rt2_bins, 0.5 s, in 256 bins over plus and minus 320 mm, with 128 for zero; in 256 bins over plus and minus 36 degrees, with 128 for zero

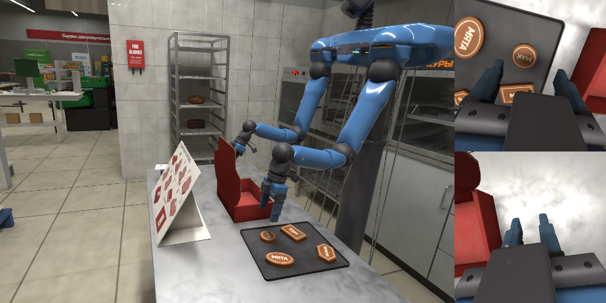R 598 -155 922, 49 2 -87, 3 -100 -1, 28. L 583 327 911, 15 0 -99, 3 -100 1, 79. Base. Camera 975 1094 1398, -27 -92 -30, -96 27 4

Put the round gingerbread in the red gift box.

0 128 128 128 128 128 128 178 128 131 117 128 140 128 40 128 128 128
